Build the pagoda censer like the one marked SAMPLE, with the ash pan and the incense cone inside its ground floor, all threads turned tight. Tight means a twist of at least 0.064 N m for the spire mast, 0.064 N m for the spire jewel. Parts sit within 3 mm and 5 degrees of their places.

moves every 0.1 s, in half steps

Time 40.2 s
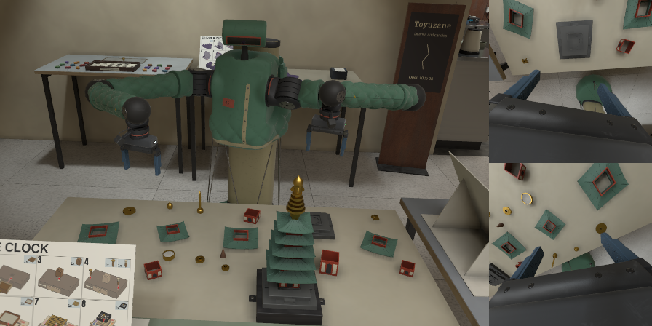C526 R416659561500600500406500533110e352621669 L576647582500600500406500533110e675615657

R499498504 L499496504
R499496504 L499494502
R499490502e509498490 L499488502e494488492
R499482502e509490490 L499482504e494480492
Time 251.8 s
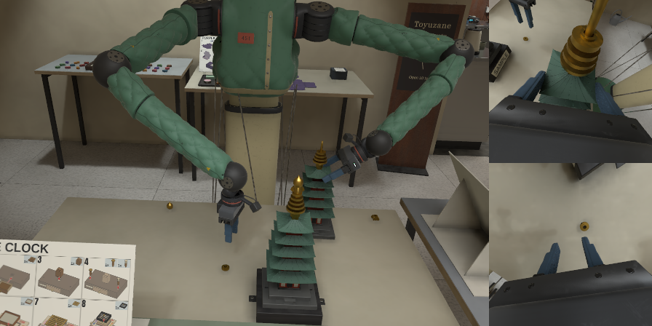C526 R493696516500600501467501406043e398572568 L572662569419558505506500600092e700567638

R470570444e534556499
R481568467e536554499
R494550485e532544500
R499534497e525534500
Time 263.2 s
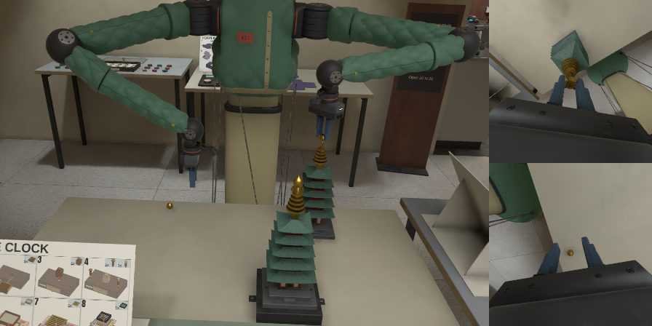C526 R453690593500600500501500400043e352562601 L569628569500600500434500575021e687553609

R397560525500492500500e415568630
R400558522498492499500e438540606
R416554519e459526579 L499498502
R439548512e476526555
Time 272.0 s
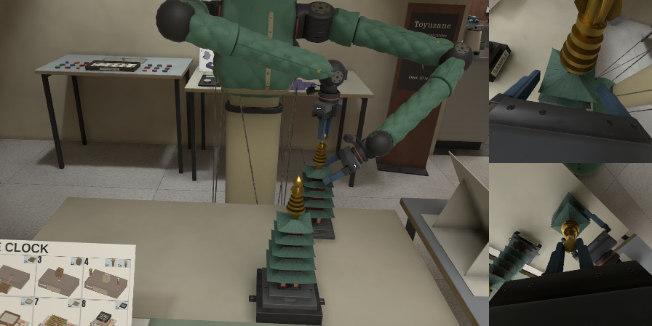C526 R570628569499600500566500575024e451533554 L572663569419558505506500600109e701570640

L497496501
hold
hold
hold
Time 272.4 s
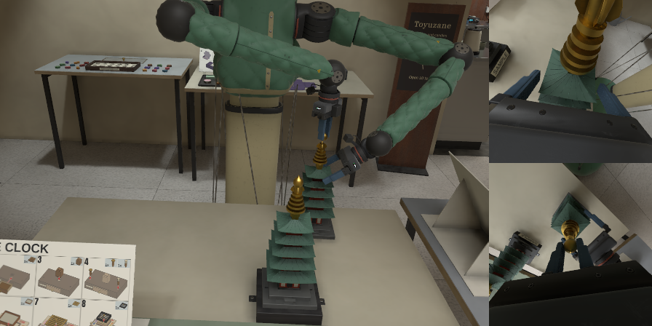C526 R570628569499600500567500575024e451533555 L572663569419558505506500600109e701570640

hold
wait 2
R497496503 L497496503
R494496504 L495496503
hold
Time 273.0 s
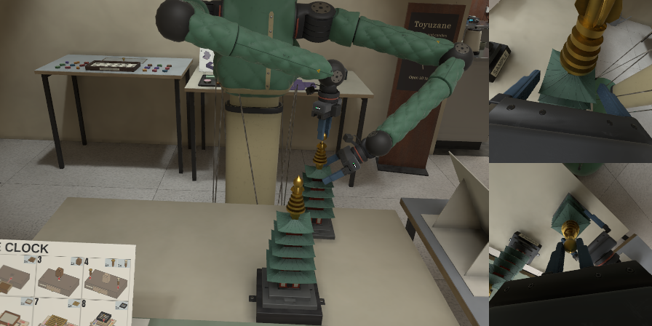C526 R570628569499600500567501575024e451533555 L572662569419558505506500600109e700570640

hold
hold
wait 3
R499498504
R499504504
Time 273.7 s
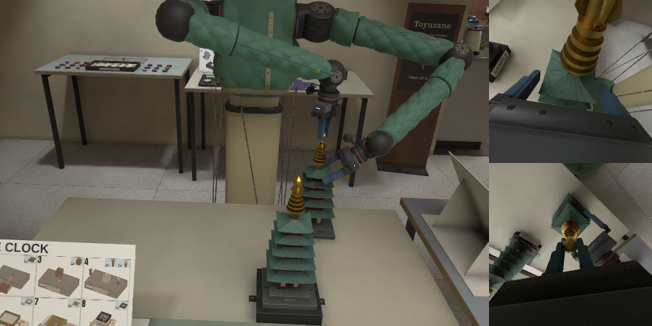C526 R570628569499600500567500575024e451533555 L572663569419558505506500600109e700570640

R497508501501500498500
R497508501
R497506501
R499506502
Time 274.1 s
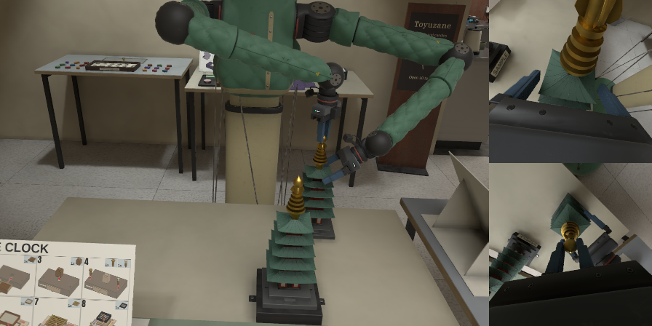C526 R570630569500600500567500575024e451535554 L572662569419558505506500600109e700570640

R499502504
R497496503
hold
hold
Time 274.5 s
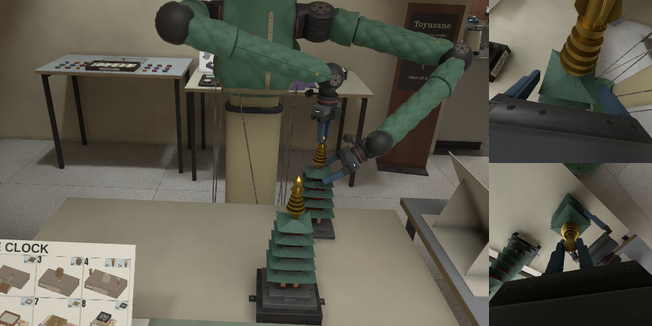C526 R570630569500600500567500575024e451535554 L572663569419558505506500600109e700570640

hold
hold
hold
R499496502500546500500
R499498502500592500500e511508499 L497496501500500500478
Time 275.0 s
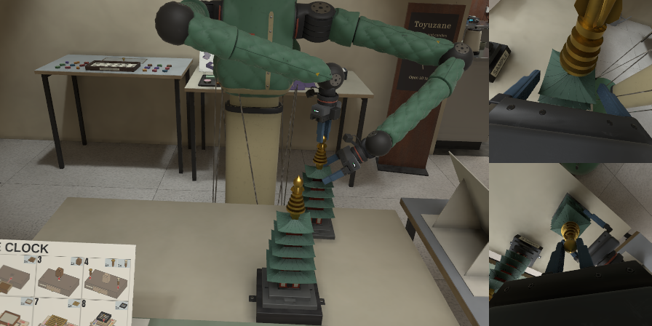C526 R570630569500600500577500564024e451535554 L572662569419558505506500600109e700570640

R497498501500606500500
R497498501500606500500e504504499
R497498501500606500500
R499498504500608500500
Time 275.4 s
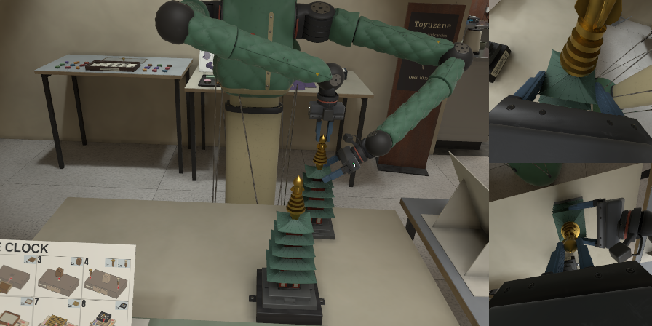C526 R570631569500600501599500488024e451535554 L572662569419558505506500600092e700570639

R497498503500606500500e511508499
R497498501500608500500
R497498501500606500500e506504500
R497498503500606500500
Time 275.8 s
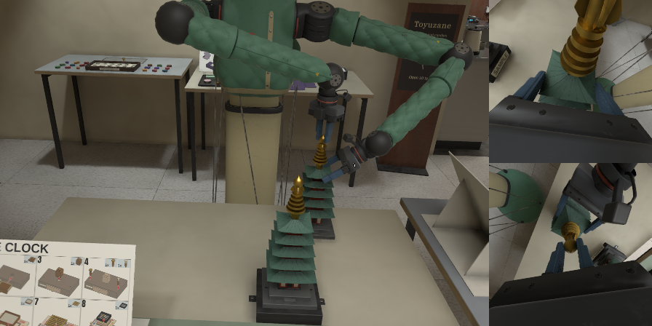C526 R570631569500600500559500419024e451534554 L572662569419558505506500600092e700570639

R497498503500608500500e513504500
R497498501500606500500
R497498501500608500500
R497498503500608500500e513506500
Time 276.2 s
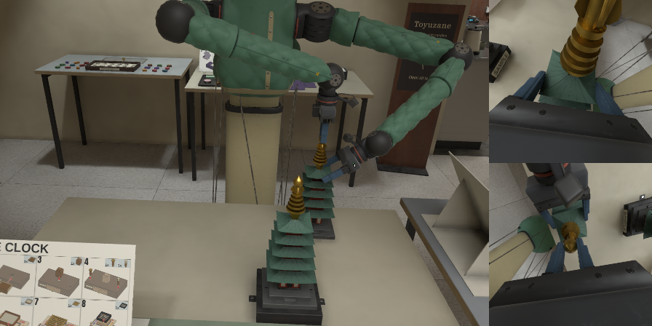C526 R570631569500600500482500402024e451534554 L572662569419558505506501600092e700570639

R497498503500608500500 L499498502
R499498504500608500500
R499498504500608500500e511506499
R499498504500608500500 L501498503
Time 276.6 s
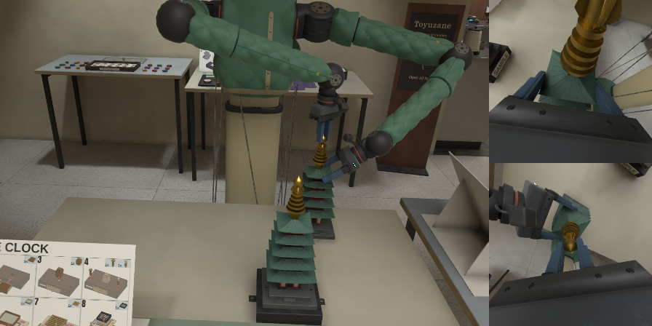C526 R570631569500600499415500447024e452533554 L572662569419558505506501600092e700570640

R499498504500608500500e511508499
R497498503500606500500
R497498503501608498500e504508499 L499498502
R497498503500598500510
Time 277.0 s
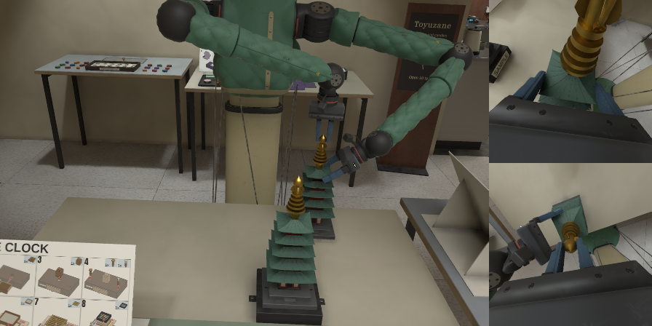C526 R570631569500600500404500527024e452532555 L572662569419558505506501600092e700570640

R499498504500560500509
hold
hold
R497496501500492500500
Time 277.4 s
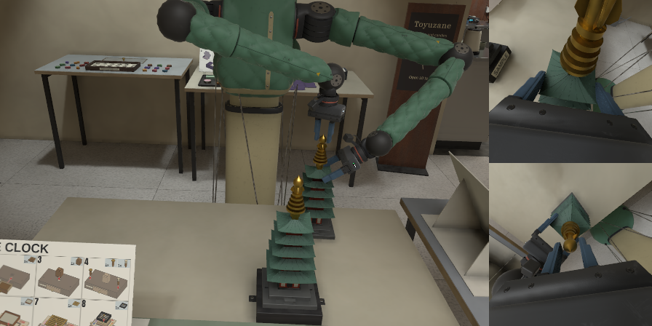C526 R570631569500600500414500551033e452533555 L572662569418558505506501600092e700570640

R497498501500454500500e504502499
R497498501500412500500
R499496504500394500500e503510499
R499496502500392500500
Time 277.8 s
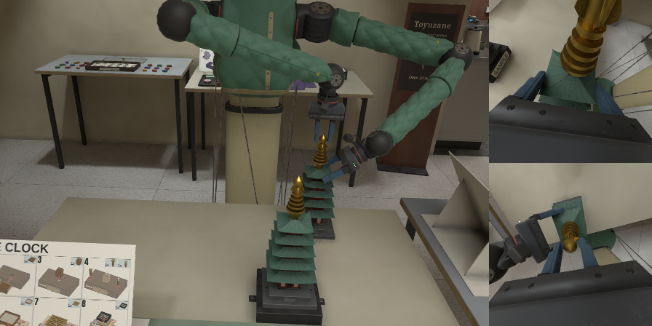C526 R570631569500600500400500498033e452533555 L572662569418558505506501600092e701570640

R497498501500394500500e507514498
R497498501500390500500
R497498503500390500500e503510499
R497498503500392500500
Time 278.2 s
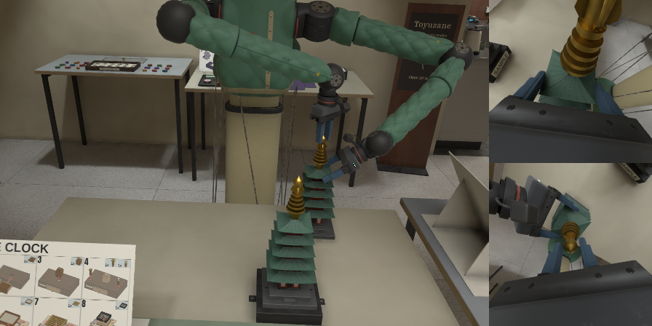C526 R570631569500600500433500425033e452534554 L572662569418558505506501600092e700570640

R499496502500390500500e504504499
R499496502500392500500
R499496504500394500500
R497498503500390500500e503510499
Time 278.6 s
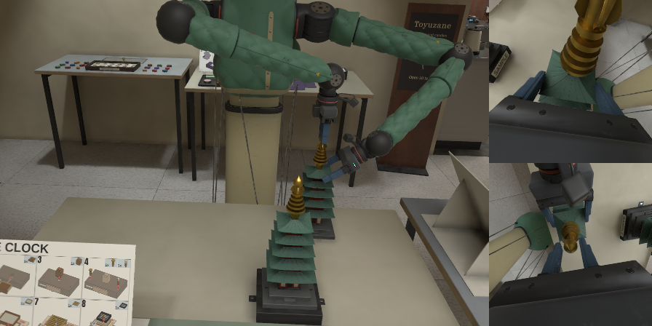C526 R570631569500600500511500401033e451534554 L572662569418558505506501600092e700570640

R497498501500392500500
R499496502498392499500e504506499
R499496504498392499500
R499496504500390500500e503508499
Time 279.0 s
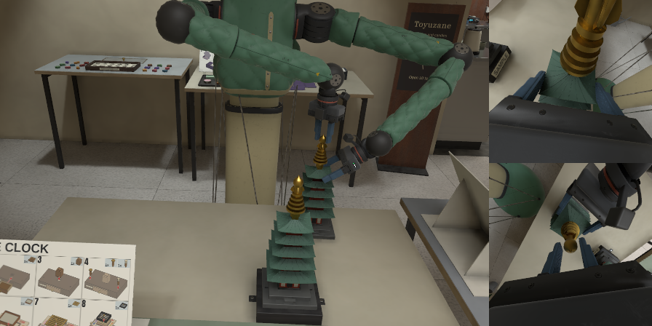C526 R570631569500600499581499441033e451534554 L572662569418558505506501600092e701571640

R497498501500392500500
R497498501500394500500e503508499
R499498504500394500500
R499496502500390500500e509512499
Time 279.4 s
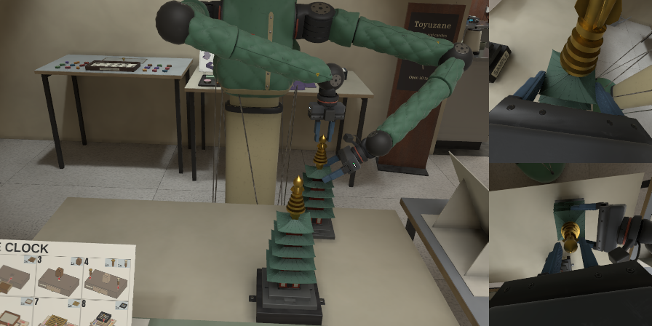C526 R570631569500600500598500519033e451535554 L572662569418558505506501600092e701570640

R497496501500390500500
R497496503500400500500e503508499
R497498503501438498500
R499498502501478498500
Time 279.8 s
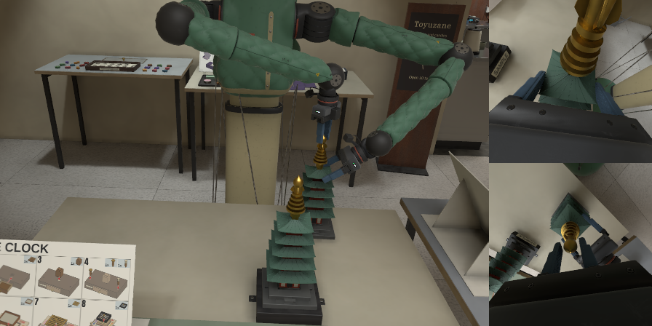C526 R570631569500600501564499577033e451535554 L572662569418558505506501600092e701570640

hold
R499496504498500499486
hold
hold
